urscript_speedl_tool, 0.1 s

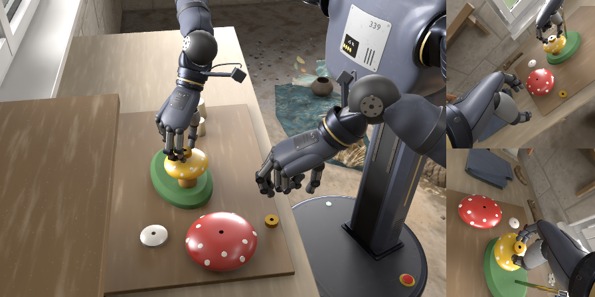R -90 653 783, 0 100 1, -48 1 -88, 33, tips 15 23 125, 24 70 125, 6 71 125, -10 40 62, -22 38 56. L 112 577 587, 0 100 0, 100 0 -1, 54, tips 15 -12 124, 23 -81 125, 6 -81 126, -10 -40 66, -21 -39 59. Base. Camera 793, -1 64 77, 100 1 0

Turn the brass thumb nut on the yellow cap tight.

speedl(in_tool([-0.001, 0.005, -0.003, 0.01, 0.01, -1.16]), a=5) # right
rq_move(167) # right
set_thumb([0.000, 0.000, 0.000]) # right
set_index([0.000, 0.016, 0.000]) # right
set_middle([0.000, 0.000, 0.000]) # right
set_ring([0.000, 0.000, 0.000]) # right
set_little([0.000, 0.000, 0.000]) # right
speedl(in_tool([0.000, 0.000, 0.000, 0.00, 0.00, 0.00]), a=5) # left
rq_move(110) # left
set_thumb([0.000, 0.000, 0.000]) # left
set_index([0.000, 0.000, 0.000]) # left
set_middle([0.000, 0.000, 0.000]) # left
set_ring([0.000, 0.000, 0.000]) # left
set_little([0.000, 0.000, 0.000]) # left
set_base([0.000, 0.000, 0.00])
